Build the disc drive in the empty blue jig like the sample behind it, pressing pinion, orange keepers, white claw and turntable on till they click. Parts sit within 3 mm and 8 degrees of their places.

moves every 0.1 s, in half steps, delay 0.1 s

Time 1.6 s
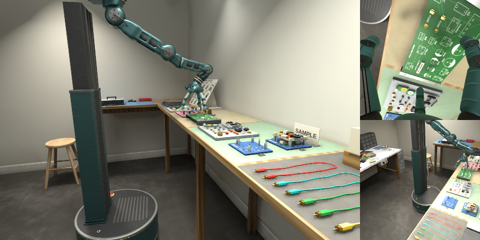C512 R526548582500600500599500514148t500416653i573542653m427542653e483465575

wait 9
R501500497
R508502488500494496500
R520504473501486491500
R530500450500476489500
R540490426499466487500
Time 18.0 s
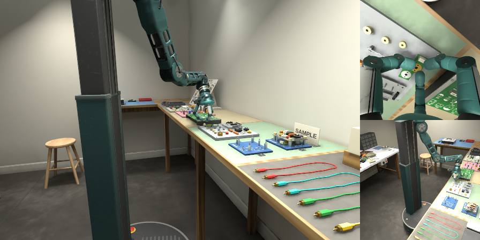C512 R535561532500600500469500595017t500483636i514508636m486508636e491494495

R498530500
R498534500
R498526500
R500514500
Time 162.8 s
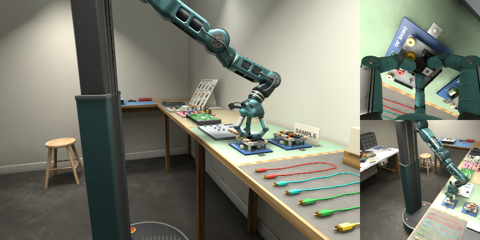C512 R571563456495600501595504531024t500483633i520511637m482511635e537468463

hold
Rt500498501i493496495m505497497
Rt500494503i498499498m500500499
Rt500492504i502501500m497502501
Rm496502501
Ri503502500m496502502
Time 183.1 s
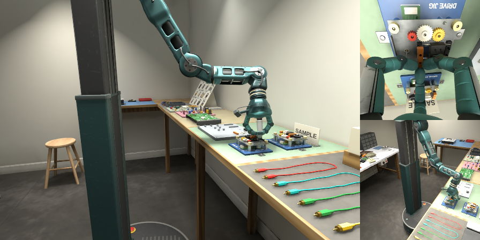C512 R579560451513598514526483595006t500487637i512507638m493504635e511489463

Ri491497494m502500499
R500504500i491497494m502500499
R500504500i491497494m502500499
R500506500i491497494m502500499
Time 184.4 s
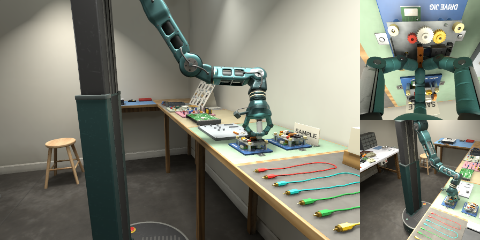C512 R579562451513598514526483595006t500487637i512507637m493504635e512489463

Rt500497500i502501500m498501500
Rt500497500i503502500m497502500
Ri504502501m497502500
Ri504503501
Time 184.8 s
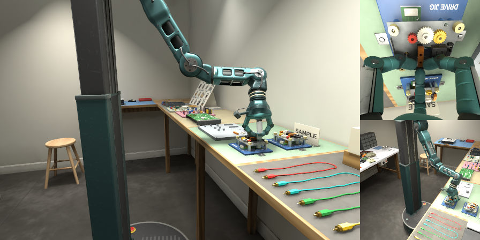C512 R579562451513598514526483595011t500484637i513508637m491505635e512489463

Ri504502501
Ri504502501
hold
R496490501498498502500
R492482500495494503500
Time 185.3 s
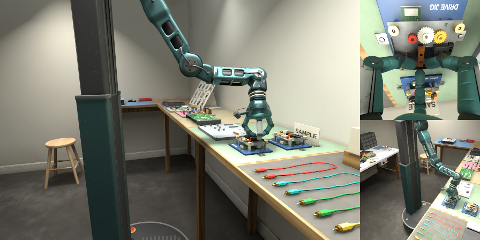C512 R579562451513598514526483595015t500483637i516509637m489506635e512489463

R490484500488486508500i499500500m498501500
R486494497483480513500i497499499m497502501
R486498499481478515500
R484500497483480513500m498501501
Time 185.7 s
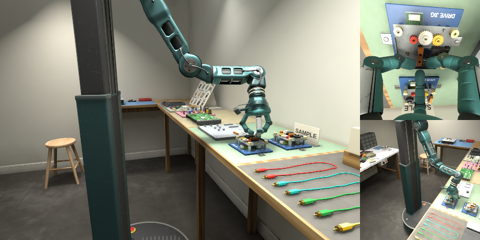C512 R576559451506600508519491598017t500483637i517510637m488507635e511490465

R490500498490488508500
Ri499499500m499501501
hold
hold
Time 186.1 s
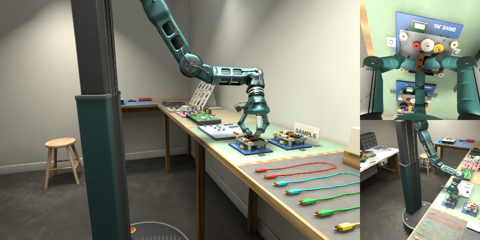C512 R574559450500600500510500600017t500483637i515509637m486508636e511489466

Rt500505500i495497500m504498501
R500500502m504498500
Rt500505500i495497500m505497500
Rt500505500i495497500m505497500
Rt500504500i495497500m505497500
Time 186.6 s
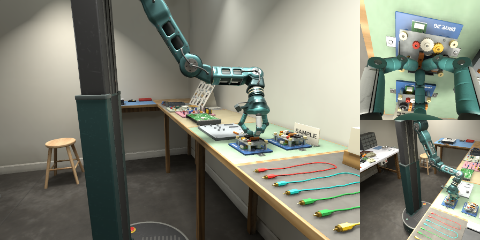C512 R574559450500600500510500599008t500488637i510506637m489506637e511490466

Rt500505500i495497500m505497500
Rt500501500i499499499m501499499
Rt500503498i496498497m504498497
R500504500i495497496m505497496
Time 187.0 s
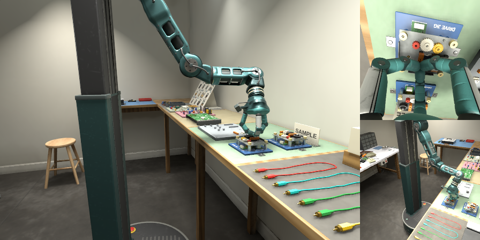C512 R574559450500600500510500599000t500492637i507504638m493504638e511490466

R500512500498498500500t500503498
R500518500
R500518500
R500516500
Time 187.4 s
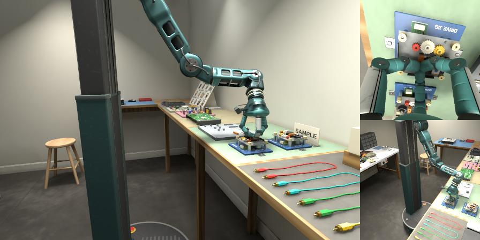C512 R574562450500600500509500600000t500492637i507504637m493504637e511489467

R500522500t500512492i485491487m515492488
R500526500t500520483i475486473m524486474
R500530500t500523478i471483465m528484466
R500532500t500522479i471483466m528484467
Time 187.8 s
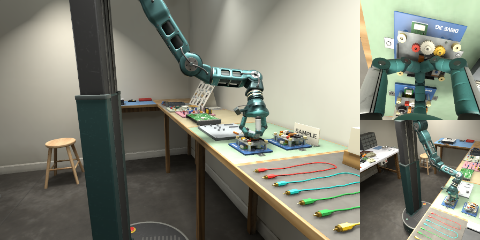C512 R574562450501600499509501600000t500494635i506504635m494503635e512489467

R500532500t500522480
Ri471483467
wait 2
R500514500t500519483i474485471m526485472
R499494504502496500500t500508492i486492486m514492487
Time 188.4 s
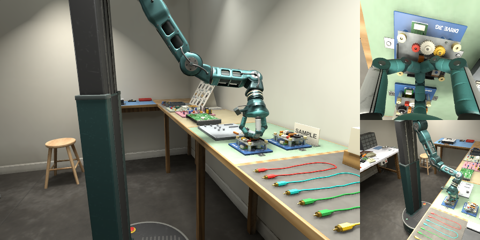C512 R574562450501600499509501600000t500494635i506504635m494503635e513489467

R498478524500482502500t500494499i503501498m497502498
R495464550496462499500t500488501i509505501m491505501
R487466569494448499500i509505502m491505502
R482478576496442497500m493504503
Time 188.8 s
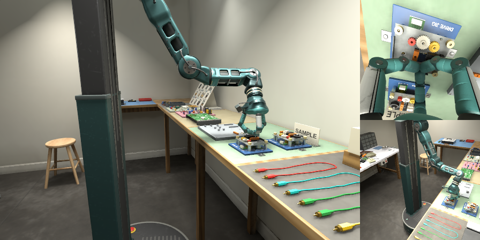C512 R574559455500600499496501600004t500489634i508505634m492505634e508492469

R485488579496440497500t500498501
R490496577496442497500
R492502576496442497500
R492504576496440497500
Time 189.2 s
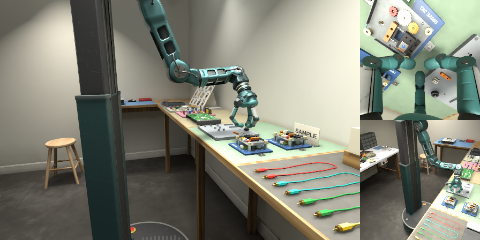C512 R571555471503600496457505590018t500482636i515509636m485509636e498495473

R490506577498440498500
R487510579498440498500
R486516577499442496500
R489524571499444496500
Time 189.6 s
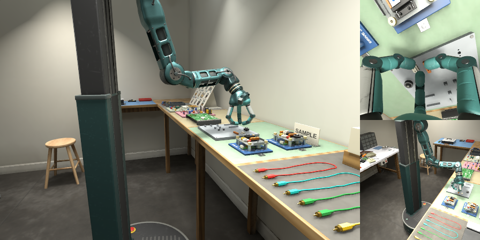C512 R569556487506600495423508564018t500482636i515509636m485509636e491497475

R492530553501458496500
R496530532500474498500
R497520514
hold
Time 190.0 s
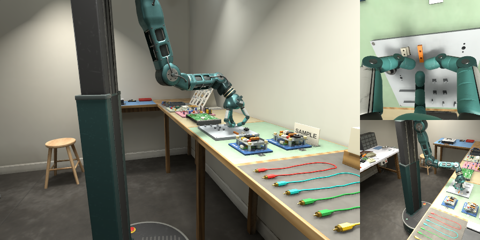C512 R567562498510599497408510538018t500482636i515509636m485509636e488498475

hold
hold
R500516498
R500530498
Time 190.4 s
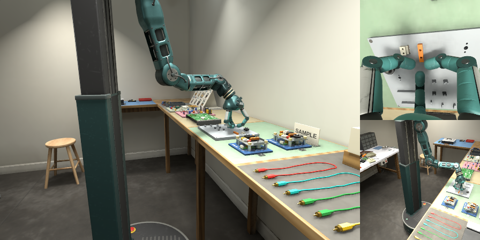C512 R567563499510599497408511537018t500482636i515509636m485509636e488498476

R500532498
R500526500
hold
hold
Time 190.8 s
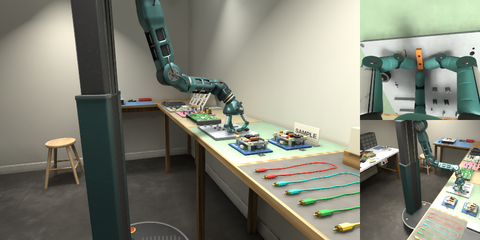C512 R567569498510599497408510537018t500482636i515509636m485509636e489498476

R500500500
hold
Rt500504500i498499500m502499500
Rt500506500i496498500m504498500
Rm504498500
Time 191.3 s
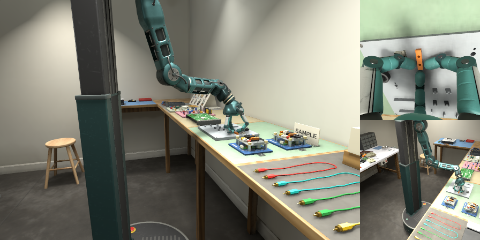C512 R567569498510599497408510537016t500484637i514508636m486508636e489498476

Rt500505500i496498500m504497500
Rt500499500i499500500m504497500
Rm504497500
Rt500502498i497498498m502499498
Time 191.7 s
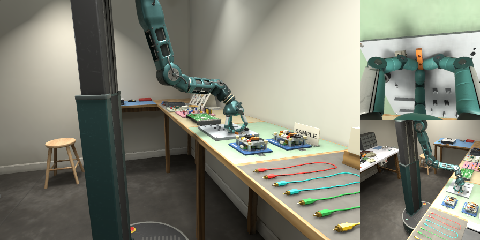C512 R567569498510599497408511537009t500487637i512507637m490506637e489498476

Rt500505497i495497496m503498496
Rt500506497i493496495m504498496
hold
hold
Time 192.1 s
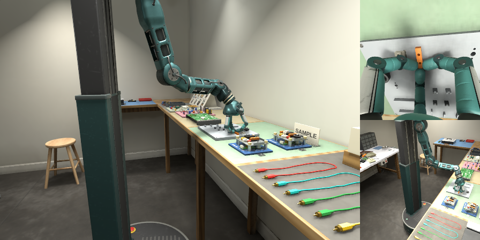C512 R567569498510599497408510537007t500487637i512507637m492505635e489498476

R501484496502504500500
R502466490502512498500
R506458479500530498500
R509462465498546498500t500506496m502499499
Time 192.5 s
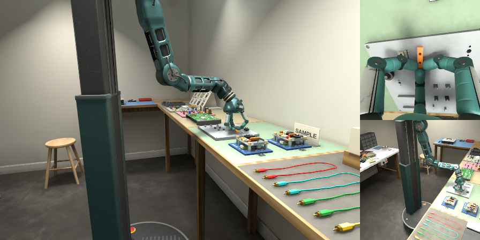C512 R568565497511599498410511542006t500487637i512507637m493504634e488498476

R512470457498556498500
R510478455500558498500
R510484457500558498500
R510488457498558498500
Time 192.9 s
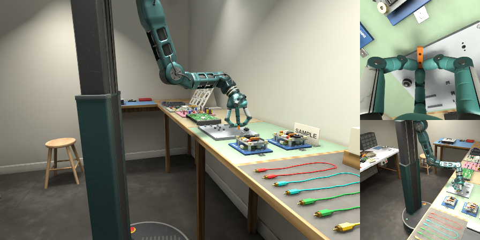C512 R570559488511599494433512573006t500487637i512507637m493504634e492497477

R510492455498558498500
R510494455498558500500
R510494455498558500500
R512494457496558499500
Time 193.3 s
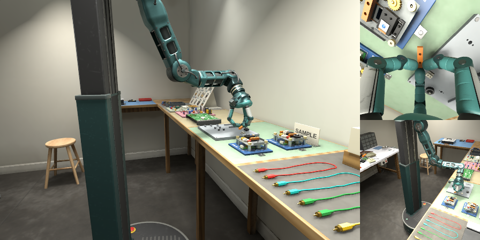C512 R572557479508599489468513594006t500487637i512507637m493504634e499494478

R510498455496558499500m501500500
R510500455496558499500
R510502455498556500500
R510504457498554500500
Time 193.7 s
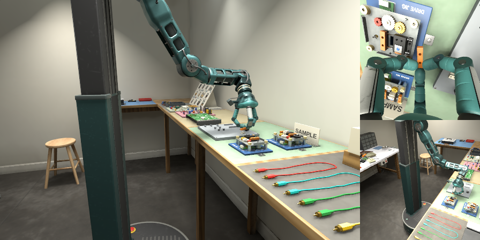C512 R574557470504599484509515598007t500487637i512507637m493504635e510489478

R509510465498546500500
R507514475498536500500
R505510487498520500500
R501502494
